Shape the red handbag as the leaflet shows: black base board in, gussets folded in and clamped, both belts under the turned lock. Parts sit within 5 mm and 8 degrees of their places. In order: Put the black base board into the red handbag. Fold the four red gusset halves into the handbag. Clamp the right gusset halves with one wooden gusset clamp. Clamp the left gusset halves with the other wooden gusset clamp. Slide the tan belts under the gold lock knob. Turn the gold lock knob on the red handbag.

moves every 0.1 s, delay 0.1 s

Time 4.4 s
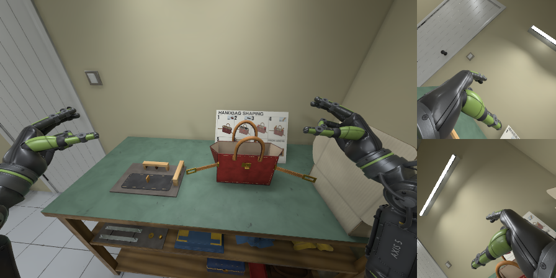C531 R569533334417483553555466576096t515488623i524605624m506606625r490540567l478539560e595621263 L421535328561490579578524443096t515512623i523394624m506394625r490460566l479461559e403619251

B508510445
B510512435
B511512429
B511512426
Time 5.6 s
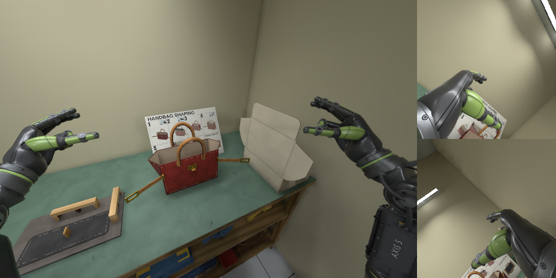C531 R569533334417483553555466576096t515488623i524605624m506606625r490540566l478539559e595621263 L421536328561490579578524443096t515512623i523394624m506394625r490460566l479461559e403619251

hold
hold
hold
hold
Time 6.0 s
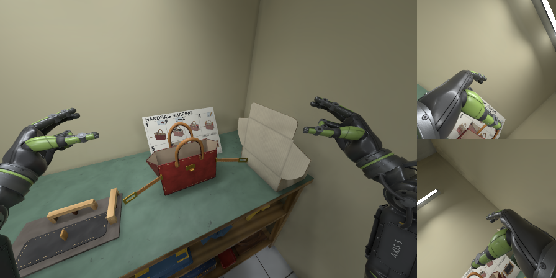C531 R569533334417483553555466576096t515488623i524605624m506606625r490540566l478539559e595621263 L421536328561490579578524443096t515512623i523394624m506394625r490460566l479461559e403619251

R500485502499494506500t500508501i500489501m500492500 L497512505495500507500t500492501i500511501m500508500
R501471505499487513500t500512501i500485501m500488500 L495525512490501515500t500488501i500515501m500512500
R501460507498481519500t500514501i500487500m500488500 L493536516486502522500t500486501i500513500m500512500
R500454508497478522500t500512500i500489500m500488500 L491542517483502525500t500488500i501511500m500512500
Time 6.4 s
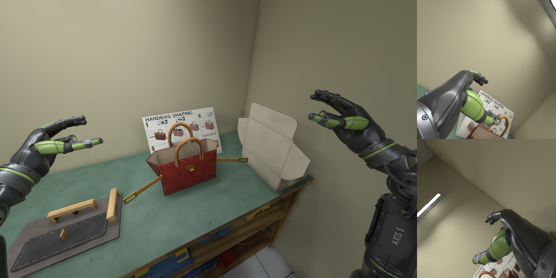C531 R569524335414472542549474583082t515498624i524592626m506597625r490540566l478539559e596618268 L420543332562507578574530439082t515502624i523408625m506404625r490460566l479461559e399617248

R501453508497477522500t500513500i500488500m500488500 L488545515482503527500t500487500i501512500m500512500
R502456508496477522500t500513500i500488500m500488500e492476536 L486546511482505527500t500487500i500512500m500512500
R503460507495477522500t500512500i500488500m500488500 L483546506483506527500t500488500i500512500m500512500
R504463506494476522500t500510500i500490500m500488500 L481545502483508527500t500490500i500511500m500512500
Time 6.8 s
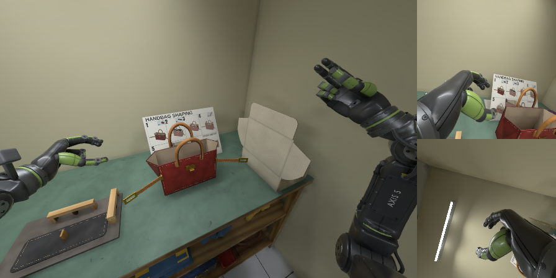C531 R570504338418445514523492597051t515514624i524578625m506581625r490540566l478539559e596607284 L414565338554550567556538426051t515486624i524422625m506419625r490460566l479461559e385607237

R505465506494476521500t500509500i500495500m500493500 L480544497483510526500t500491500i500505500m500511500
R505467506494476521500t500502500i500497500m500495500 L479541493483511526500t500498500i500504500m500505500
R506471505493476520500t500503500m500497500 L477539489483514525500t500497500m500503500
R507475505492475520500t500503499i500497499m500497499 L476537485484516524500m500502499
